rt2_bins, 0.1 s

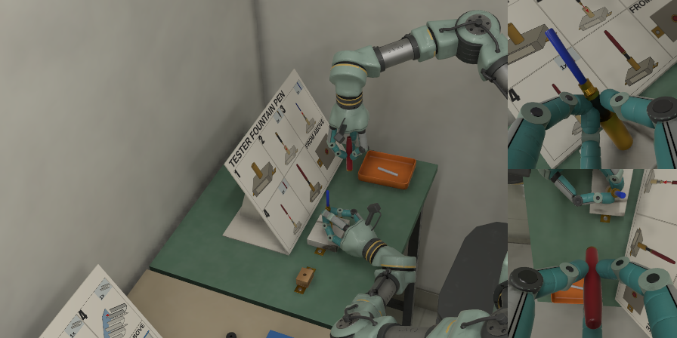R 544 -265 1056, 0 0 -100, 94 -35 0, 9, tips 0 -13 146, 11 6 146, -11 6 146. L 568 -186 903, 92 -38 0, -38 -92 0, 4, tips 0 16 145, 5 -5 144, -4 -4 142. Base. Camera 15 921 2166, 42 -62 -66, -86 -49 -9

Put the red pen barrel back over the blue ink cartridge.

0 133 140 127 128 128 128 255 128 128 128 128 128 128 128 128 128 128 128 128 128 128 128 208 128 128 128 128 128 128 128 128 128 128 128 128
